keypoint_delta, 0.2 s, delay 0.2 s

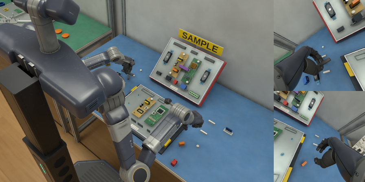R 265 1025 727, 0 100 0, 80 0 60, 25, tips 15 27 124, 24 67 125, 6 67 125, -10 40 66, -21 39 59. L -50 1072 1175, 0 100 1, -49 0 -87, 8, tips 15 -35 124, 23 -57 125, 6 -57 125, -10 -42 56, -22 -42 51. Base. Camera 1978, 1 73 68, 100 -1 0

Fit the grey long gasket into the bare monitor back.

R500500500t500500501l499500500 L576501435503501509500501493t501490497i499505498m500504498r500500500l501501501 B500500500
